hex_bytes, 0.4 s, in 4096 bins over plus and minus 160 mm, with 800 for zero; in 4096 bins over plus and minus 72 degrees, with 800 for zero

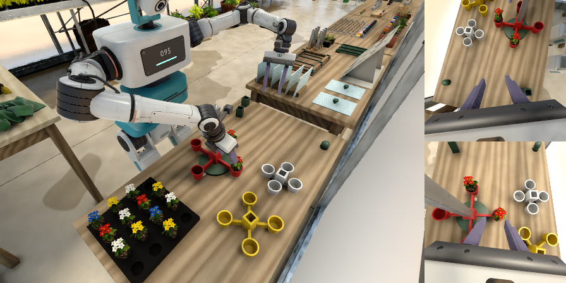R 63 601 548, 30 91 27, 68 -1 -73, 53. L 274 510 870, -12 94 -32, -94 0 34, 58. Base. Camera 749, 0 69 72, 100 0 0

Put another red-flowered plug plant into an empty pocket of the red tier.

39A65965A8BF73F5FB9508008008008008008008CA800800800
